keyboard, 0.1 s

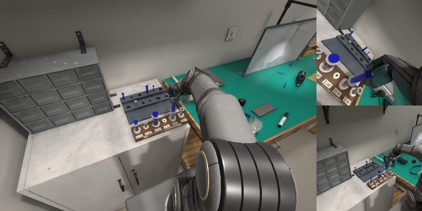R 71 450 469, 4 100 7, -40 -5 92, 13, tips 13 26 105, 20 52 105, 5 52 105. Base. Head -24 46. Camera 602, 0 72 70, 100 0 0

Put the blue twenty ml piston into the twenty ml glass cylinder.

> x13
